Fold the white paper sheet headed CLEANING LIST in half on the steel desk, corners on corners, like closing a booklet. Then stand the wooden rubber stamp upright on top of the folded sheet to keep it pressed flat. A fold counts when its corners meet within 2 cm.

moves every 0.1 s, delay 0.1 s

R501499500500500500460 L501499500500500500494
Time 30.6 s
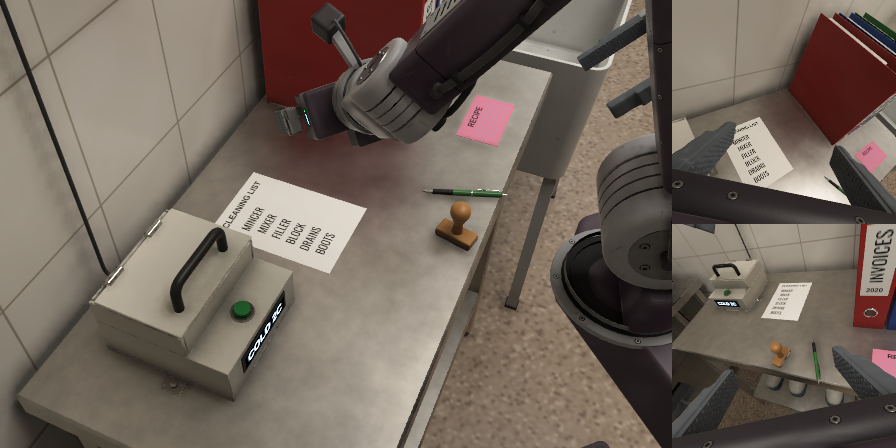C547 R587652451422562488493509599110e648555429 L496635419477564574592490538110e555546361

R500500500500500500460 L501501501497507505500
R498500500500500500460 L500504503493518513500
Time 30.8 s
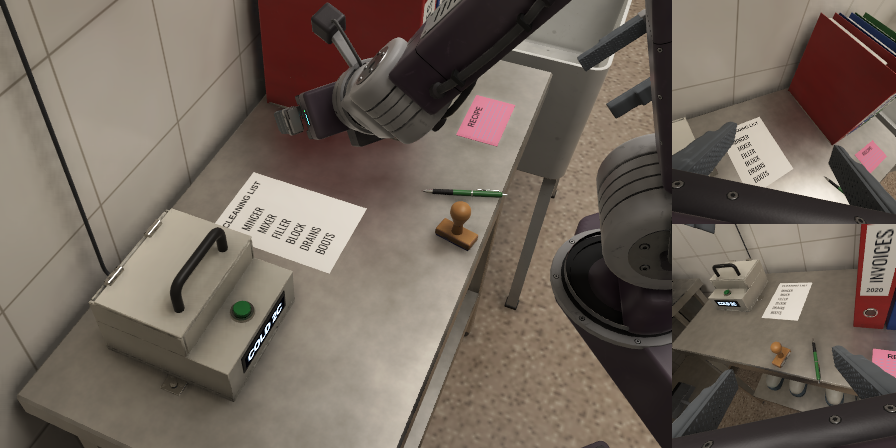C547 R587652451422562488493509599098e648555429 L496635419477564574592491537104e555546361

R495501500500500499460 L500507505490526519500
R493501500501500499460 L499508506489528520500
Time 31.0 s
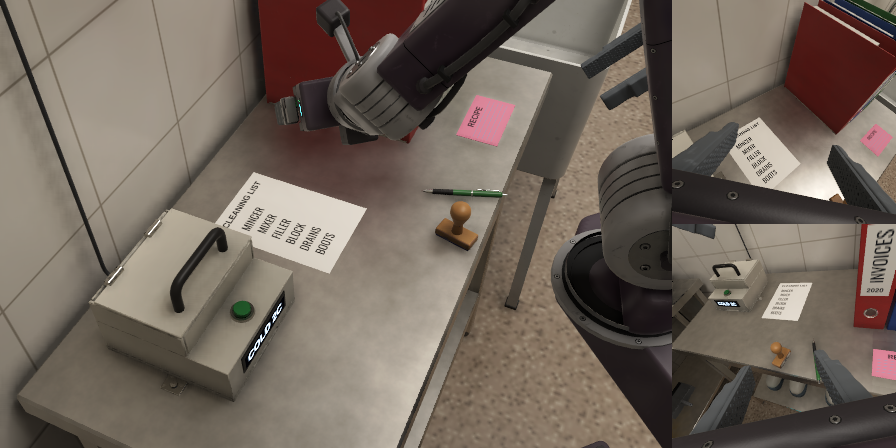C547 R587652451422562488492509599055e648555429 L496636420481566573598504522104e553546361

R492501500501500499460 L499507506490528520500
R492501500500500499470 L500507505490528520500
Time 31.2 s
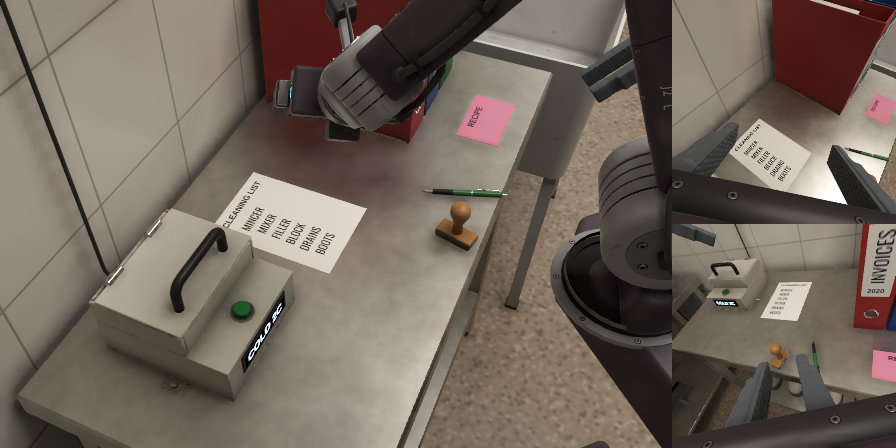C547 R585653451423563489493509599015e647555429 L495638421486569571598519500104e551547363

R490501500500499499500 L501507505491529520500
R489502500501499499500 L500506505492529520500
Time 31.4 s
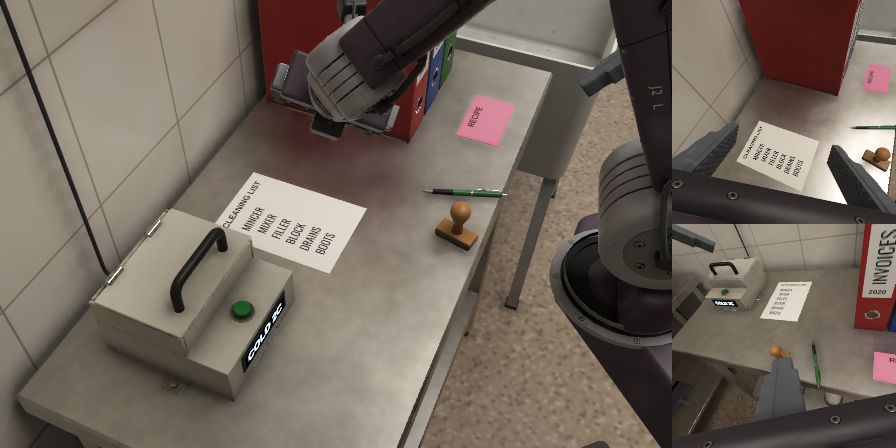C547 R583653451424563488492509599000e646555428 L495640423490572568592533478104e548547364

R487502500 L500507505492529519500
R485502500501500498500 L499507504493529519500
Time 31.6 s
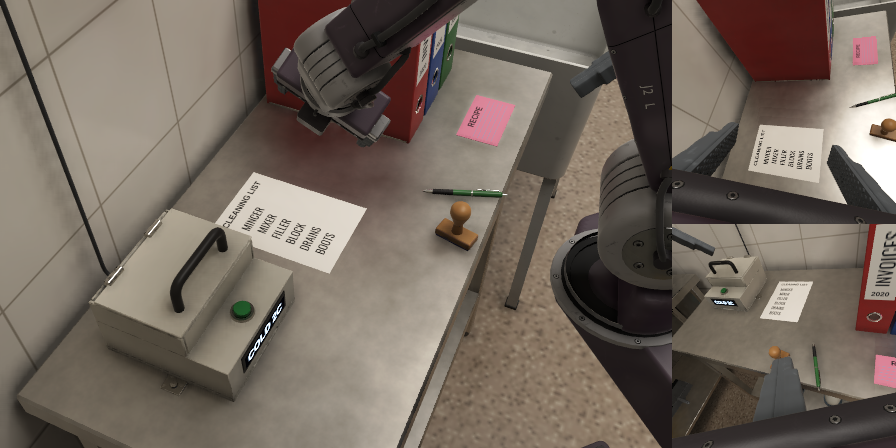C547 R580654451424564488492508599000e644556429 L495641424494575566579543457104e546548365

R484503501 L499507504493530518500
R482503501501499498500 L500507504493530518500
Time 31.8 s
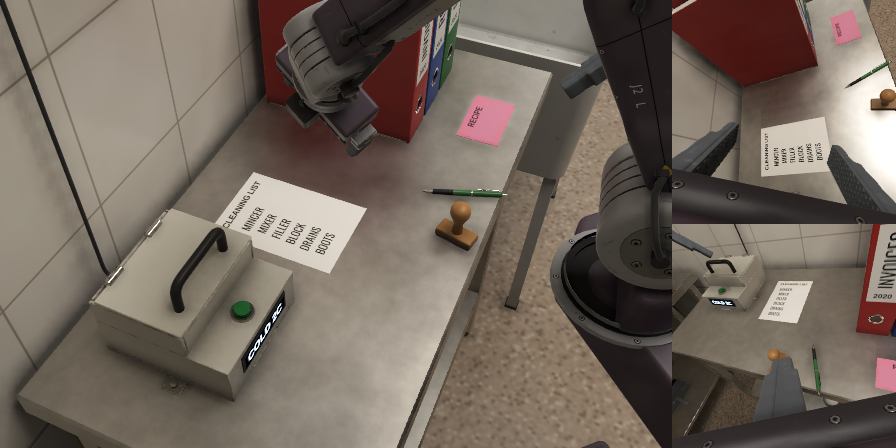C547 R576654452425565488491508599000e642556428 L494643425498578563561550439104e544549366

R482503501502499498500 L500506505494530518500
R481503500502499498500 L500506505494530518500
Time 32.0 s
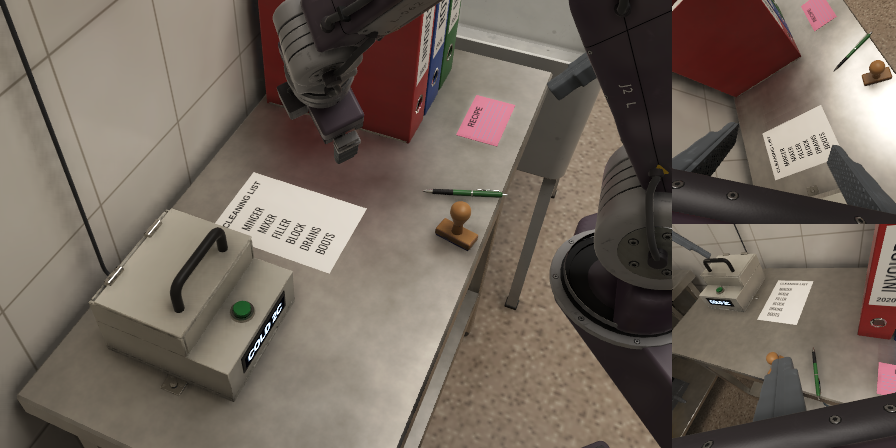C547 R572655452426567488491507599000e639557429 L494645426501581559539554425104e542550368

R481503500501500498500 L500506505495531518500
R481503500501500498500 L499507504495531517500
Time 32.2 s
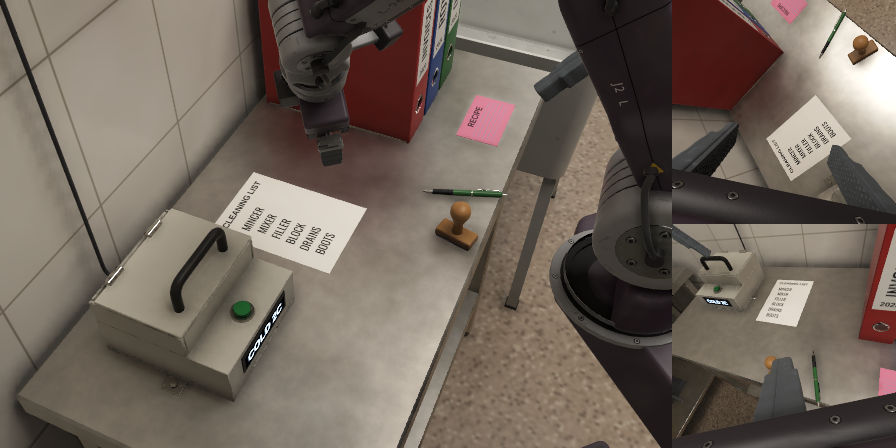C547 R568656452428568488490506599000e637558428 L494646427503584555514554417104e540551370

R481503500501499498500 L499506504495531517500
R481503501501499498500 L499506504495531517500
